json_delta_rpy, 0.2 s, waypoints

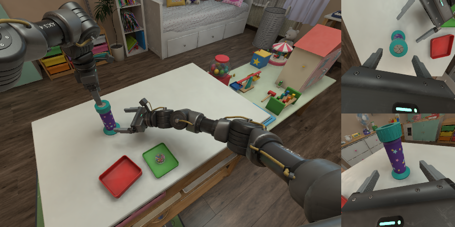R 655 103 861, 36 90 -24, 93 -38 0, 110. L 681 169 996, 0 0 -100, -98 -17 0, 80. Camera 129 -16 1426, 67 -13 -73, -19 -98 0

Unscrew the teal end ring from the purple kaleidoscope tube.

{"right": {"position": {"x": 8.1, "y": 23.8, "z": -6.2}, "rotation": {"roll": 0.0, "pitch": 0.0, "yaw": 0.5}, "grip": 0.79}, "left": {"position": {"x": 0.2, "y": -0.1, "z": -0.2}, "rotation": {"roll": 0.0, "pitch": 0.0, "yaw": -14.5}}}
